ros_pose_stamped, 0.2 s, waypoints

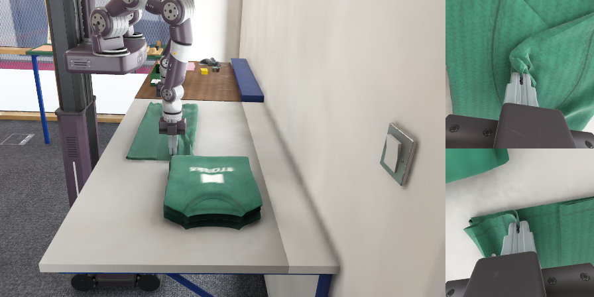R 290 -312 34, 0 0 -100, -100 0 0, 3. L 228 188 37, 1 0 -100, 100 0 1, 3. Base. Camera 390 -1601 632, 6 91 -41, 100 -5 5
right_pose: {position: {x: 0.2900, y: -0.3118, z: 0.0344}, orientation: {x: -0.705, y: 0.709, z: -0.001, w: 0.001}}
right_gripper: {position: 0.0028}
left_pose: {position: {x: 0.2279, y: 0.1883, z: 0.0366}, orientation: {x: 0.708, y: 0.706, z: 0.002, w: 0.001}}
left_gripper: {position: 0.0026}
base: {forward: 0.0000, left: 0.0000, turn_left: 0.000}

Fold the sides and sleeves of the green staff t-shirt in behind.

right_pose: {position: {x: 0.2814, y: -0.3120, z: 0.0316}, orientation: {x: -0.705, y: 0.709, z: -0.001, w: 0.001}}
right_gripper: {position: 0.0057}
left_gripper: {position: 0.0042}
